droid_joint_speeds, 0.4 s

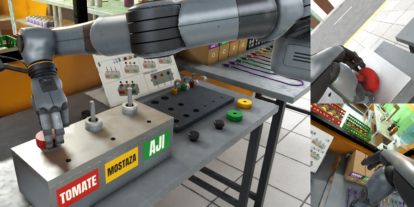R joints 12 79 31 132 74 -113 57, 432 -396 466, -1 0 -100, 90 -43 -1, 96, tips 17 -13 122, 29 106 123, 6 107 125, -18 107 121. L joints 55 73 -66 76 84 -113 171, 496 530 155, -1 1 -100, 92 -38 -1, 57, tips 17 -10 124, 27 -85 125, 6 -82 125, -13 -41 66. Torso joints 691. Base. Camera -67 907 543, 51 -74 -43, -82 -58 3

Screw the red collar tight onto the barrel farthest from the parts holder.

[0.00, 0.00, 0.00, 0.00, 0.00, 0.00, 0.00, 0.00, 0.000, 0.000, 0.000, 0.000, 0.000, 0.000, 0.000, 0.000, 0.000, 0.000, 0.000, 0.000, 0.00, 0.00, 0.00, 0.00, 0.00, 0.00, 0.00, 0.45, 0.000, 0.005, 0.000, -0.001, 0.015, 0.000, 0.000, 0.000, 0.001, 0.000, 0.000, 0.000, 0.000, 0.000, 0.000, 0.000]
